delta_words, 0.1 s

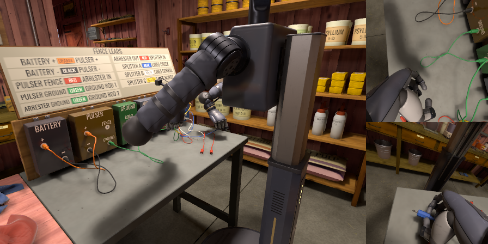R 229 432 1139, 25 96 11, 41 -1 -91, 2, tips 18 34 106, 18 57 108, 7 45 62, -10 43 56, -22 42 51. L -55 309 912, -2 73 69, 32 -65 69, 10, tips 17 -29 106, 17 -65 108, 6 -43 74, -10 -40 66, -21 -39 59. Base. Camera 471, -1 31 95, 100 2 0

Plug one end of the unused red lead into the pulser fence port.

R right 4 away 8 ccw 3 tipleft 1 close 2t502520488i505481487m500500500r500500500l501500500 L right 12 down 3 away 4 tipnear 4 ccw 10 tipleft 1 open 1t500500500i500500500m500500499r500500499l500500499 B500500500
